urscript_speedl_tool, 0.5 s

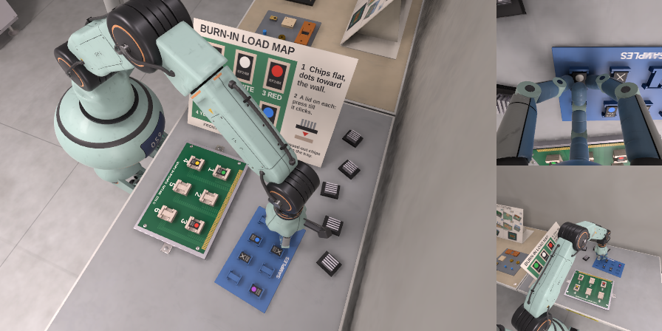R 58 770 231, -1 100 -2, -86 -2 -50, 12, tips 0 -17 146, 15 9 147, 8 -4 131. Camera 790, -3 88 47, 100 4 0

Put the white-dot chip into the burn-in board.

speedl(in_tool([-0.060, 0.044, -0.058, -0.01, -0.02, -0.04]), a=5)
rq_move(255)
set_thumb([0.000, 0.000, 0.000])
set_index([0.000, 0.000, 0.000])
set_middle([0.000, 0.000, 0.000])
